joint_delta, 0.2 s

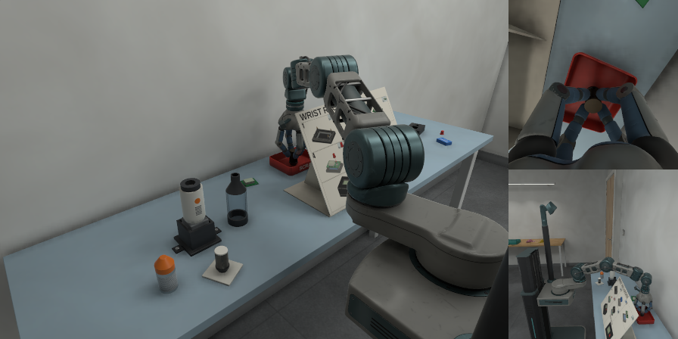R joints -11 36 61 49 0 70 -4, 703 -189 814, 0 0 -100, 93 -36 0, 22, tips 0 -20 156, 20 0 157, 0 21 157, -21 0 157. Torso joints 528. Camera -111 568 1322, 72 -52 -46, -59 -80 -3

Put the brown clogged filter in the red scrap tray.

R500500500501500499500490t500501500i500500501m500501500r499500500
